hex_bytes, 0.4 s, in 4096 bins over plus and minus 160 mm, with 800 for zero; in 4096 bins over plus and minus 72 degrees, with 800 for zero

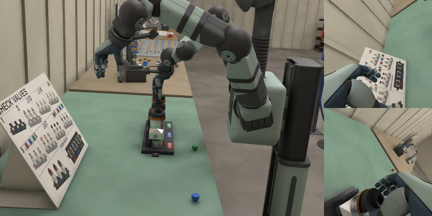R 4 405 1509, 0 100 1, -26 -1 97, 57, tips 13 4 104, 18 74 105, 3 74 105, -11 75 102. L -133 232 1044, 1 100 0, 76 -1 -65, 66, tips 13 0 105, 20 -79 106, 5 -78 106, -8 -34 55. Base. Camera 547, 2 29 96, 100 -5 0

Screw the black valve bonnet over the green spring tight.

7F67F67EC7FE8014FB4A08008008008008008008008008008008008007FD8028008008008002E8800800800800800800800800800800800800800800800
